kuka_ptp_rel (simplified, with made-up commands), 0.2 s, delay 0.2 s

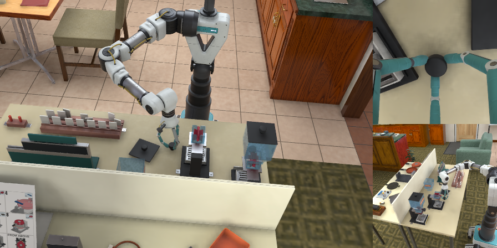R joints 84 40 -88 92 -96 78 15, 564 -92 27, 5 13 -99, -79 -59 -12, 28, tips 0 -18 198, 19 12 199, -18 11 199. Torso joints 293. Camera 1705 33 1357, -70 -4 -71, -12 99 6

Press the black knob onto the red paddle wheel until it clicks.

PTP_REL {A1 1.58, A2 0.41, A3 0.00, A4 2.59, A5 -1.03, A6 1.29, A7 1.24}
GRIP(13.6)
